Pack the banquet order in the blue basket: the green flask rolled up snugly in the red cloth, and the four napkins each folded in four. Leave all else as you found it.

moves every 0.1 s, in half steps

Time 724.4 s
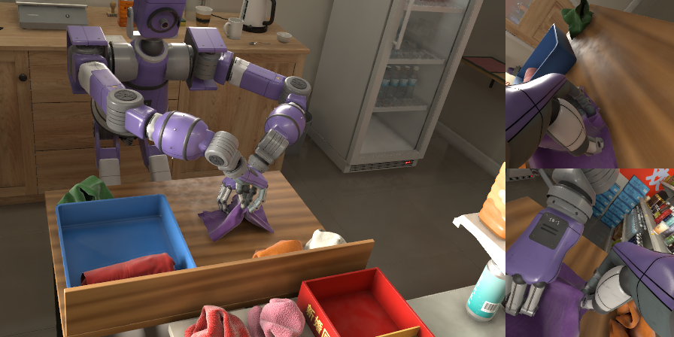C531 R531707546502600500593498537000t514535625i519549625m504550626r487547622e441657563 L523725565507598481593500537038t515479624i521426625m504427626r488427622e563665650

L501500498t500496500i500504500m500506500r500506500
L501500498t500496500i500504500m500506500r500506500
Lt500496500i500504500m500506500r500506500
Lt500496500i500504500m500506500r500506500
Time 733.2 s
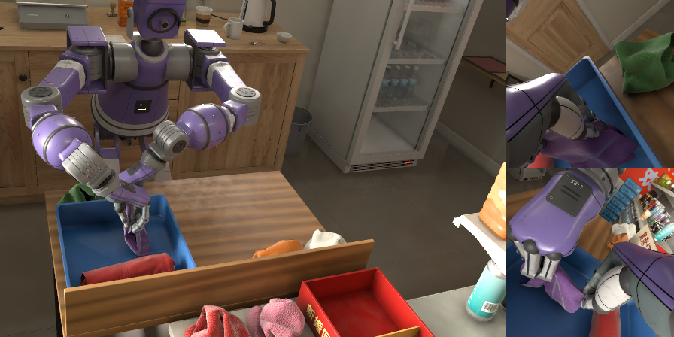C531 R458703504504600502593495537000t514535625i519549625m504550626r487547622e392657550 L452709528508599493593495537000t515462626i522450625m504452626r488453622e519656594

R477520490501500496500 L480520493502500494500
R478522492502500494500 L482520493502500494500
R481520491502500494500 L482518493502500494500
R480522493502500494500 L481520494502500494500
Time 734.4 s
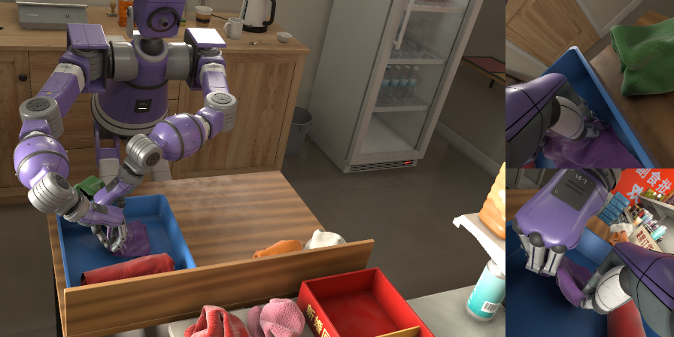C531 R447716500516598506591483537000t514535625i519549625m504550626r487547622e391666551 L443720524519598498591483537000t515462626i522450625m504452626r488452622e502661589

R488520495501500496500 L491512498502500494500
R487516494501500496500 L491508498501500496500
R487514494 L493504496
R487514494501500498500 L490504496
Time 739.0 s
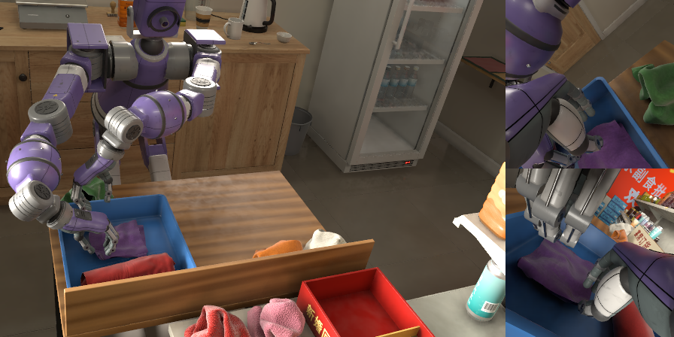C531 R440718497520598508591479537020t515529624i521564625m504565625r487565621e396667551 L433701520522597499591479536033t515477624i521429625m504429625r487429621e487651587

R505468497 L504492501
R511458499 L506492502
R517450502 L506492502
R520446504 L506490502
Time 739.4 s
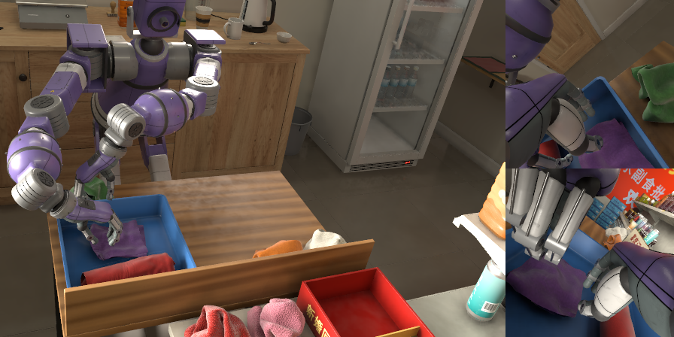C531 R443709497520598508591479537020t515529624i521564625m504565625r487565621e394663551 L434699521522597499591479536033t515477624i521429625m504429625r487429621e489650587

R520446504 L503490503
R513464503
hold
hold
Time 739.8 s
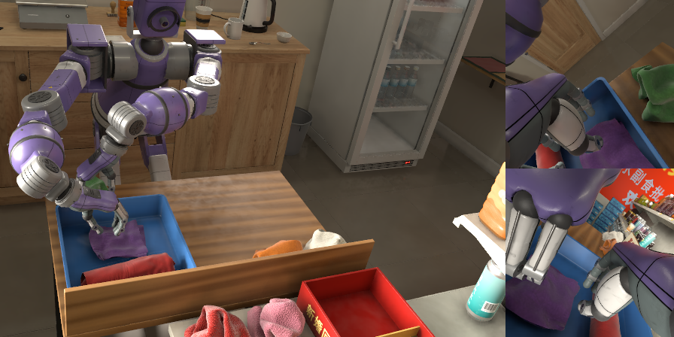C531 R445703498520598508591479537020t515529624i521564625m504565625r487565621e393660550 L435698521522597499591479536033t515477624i521429625m504429625r487429621e489649587

hold
hold
R505482497499504504500t500497500i500504500m500503500r500504500e493480499 L529482512499492504500
R508462494498508509500e487468499 L558464524499484510500
R510450495495512512500e483468498 L579456531498480514500e624478522
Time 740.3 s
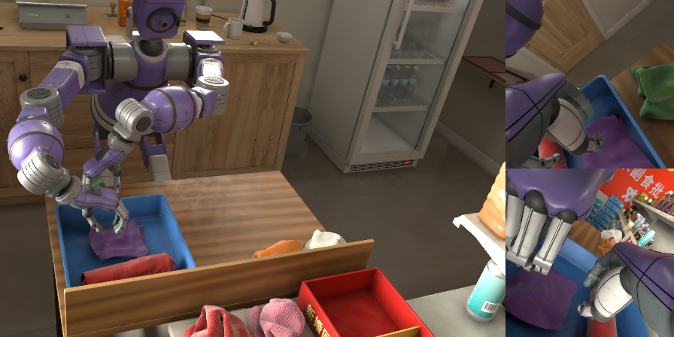C531 R445700497517598506592482534025t515527624i521567625m504567625r487568621e392657550 L440695523519598500589482541033t515477624i521429625m504429625r487429621e499648588

R513454498496512510500m500501500e486470501 L579462531498480514500
R510458501499514510500e489476501 L579476531497478513500
R510464501504516511500e496478502 L582490531498474511500
R513466503508518509500 L587496528498470509500
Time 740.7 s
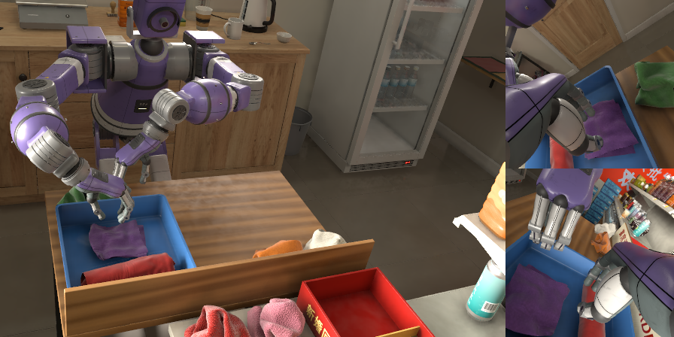C531 R447691497510599505596489525026t515526624i521568625m504568625r487568621e390652550 L456689530510599499583492556033t515477624i521429625m504429625r487429621e522645596

R515470505513520509500 L594500523498468509500
R515470505515522507500 L601498518498466509500
R518472507516524506500 L600500516498466509500e572502557
R518474507518524507500 L600500510496466507500e562498557
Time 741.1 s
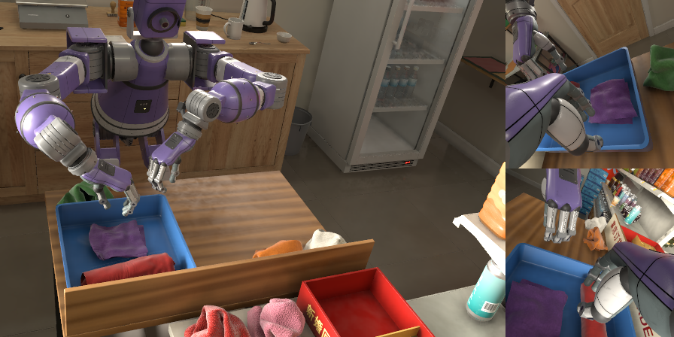C531 R450685498506599512599493511027t515526624i521568625m504568625r487568621e391648550 L473689533505600499570497572033t515477624i521429625m504429625r487429621e539646607

R519476509516522509500 L598500506498466506500e553502554
R522474508515522507500 L598498503496464507500e549504556
R519482511516522506500 L590504504499466507500e539508547
R518476513520524501500 L588502499499464504500e533500544
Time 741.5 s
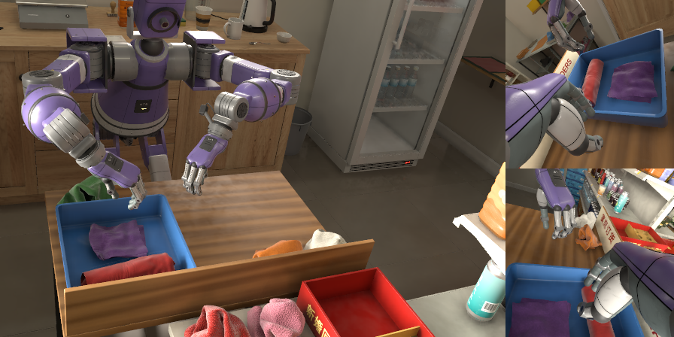C531 R454680501503597524600498492027t515526624i521568625m504568625r487568621e393645551 L496689535499600497547503588033t515477624i521429625m504429625r487429621e550647619

R517480517521524497500 L581510496499466502500e524500534
R516480524522526493500 L582514491497464500500
R516480530523526491500 L580520487498464499500
R517482536523526491500 L577526485498466499500
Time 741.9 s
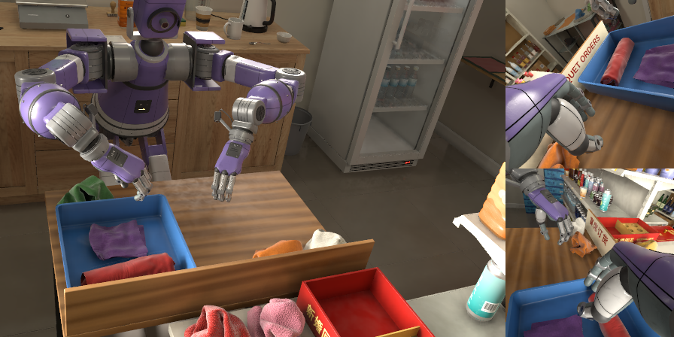C531 R458676505511593536597498476027t515526624i521568625m504568625r487568621e388645551 L510691533499600496526504596033t515477624i521429625m504429625r487429621e554648625

R518484540523526491500 L577532482500466500500
R517486544523526491500e444498512 L572538481500464500500
R517486547523526491500e450498512 L565538480498464499500
R516488546523526491500e451500513 L555538479498466499500
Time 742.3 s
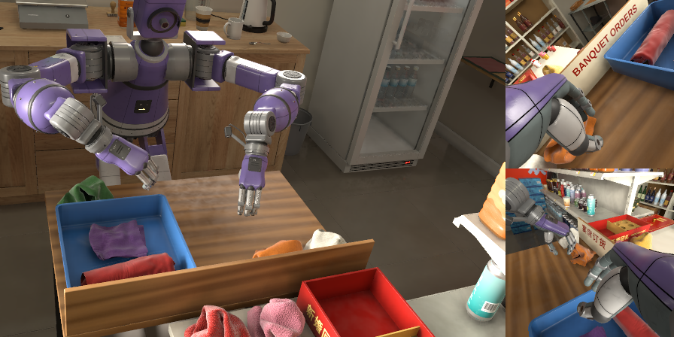C531 R463672515526583549590498456027t515526624i521568625m504568625r487568621e377645553 L527699529500600495498505600033t515477624i521429625m504429625r487429621e555651626

R519492545523526491500 L551540478498466499500
R520494544523526488500 L544544477500470500500
R522496545520526486500 L538548477500474500500
R522498548519526484500 L534552476501476498500e484518478
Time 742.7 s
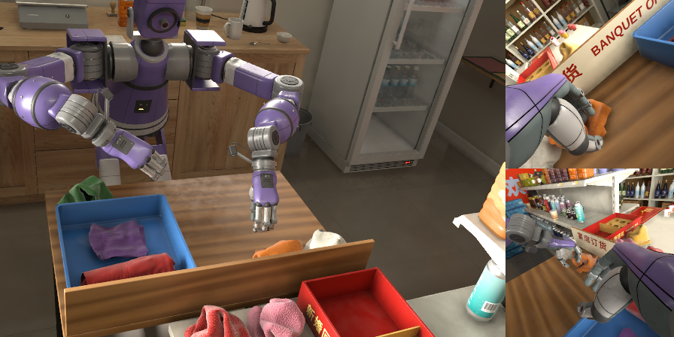C531 R467670525542573555580500440027t515526624i521568625m504568625r487568621e368647556 L537708525501600496477504597033t515477624i521429625m504429625r487429621e553655623

R523498549519524484500 L530554478501478498500e483518477
R523500544519522484500 L520550483500482500500e484520478
R521502537516520485500 L512548489500486500500e486522480
R518500531512518486500 L505540491500492500500
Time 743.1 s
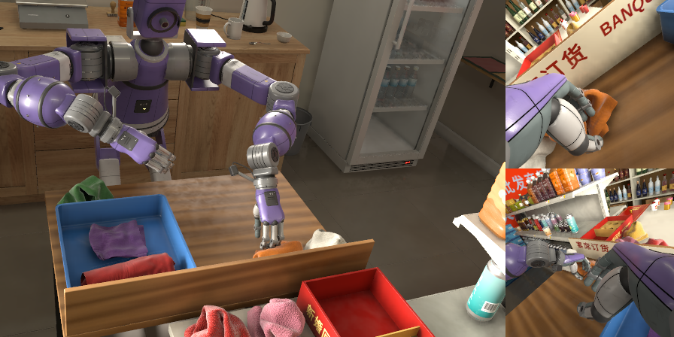C531 R473669534558560555569500428027t515526624i521568625m504568625r487569621e362648559 L541718521501600497464504593033t515477624i521429625m504429625r487429621e550659618

R515502529510516488500 L501538496
R514502523510514488500 L501534498
R514502520509512489500 L500530500
R509500511505508494500 L500516500
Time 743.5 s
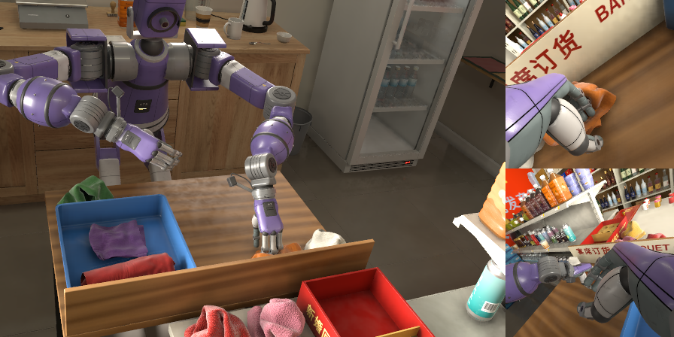C531 R476669539568551552561500421027t515526624i521568625m504568625r487569621e359647561 L542726520501600497463503593033t515477624i521429625m504429625r487429621e548662617

L500506500
L500504500
hold
Lt500499500
hold
R500502500
hold
R501502498
